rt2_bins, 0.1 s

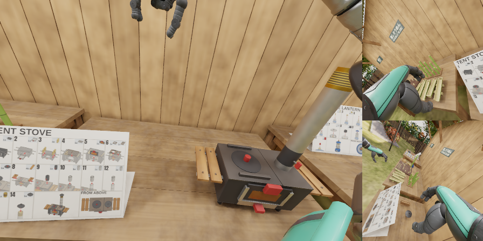R 531 -175 588, 19 23 -95, 69 66 30, 67, tips 15 6 124, 24 87 125, 6 88 125, -10 40 66, -21 39 60. L 558 418 376, 47 -1 -88, -88 0 -47, 66, tips 15 -6 124, 24 -87 125, 6 -87 125, -10 -40 66, -22 -39 60. Base. Head -31 17. Camera 195 -50 551, 71 -50 -49, -51 -85 13

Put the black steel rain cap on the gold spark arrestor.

0 128 128 128 128 128 128 78 128 128 128 128 128 128 128 128 128 128 128 128 128 128 128 128 128 128 128 128 128 79 128 128 128 128 128 128 128 128 128 128 128 128 128 128 128 142 135 128 128 128
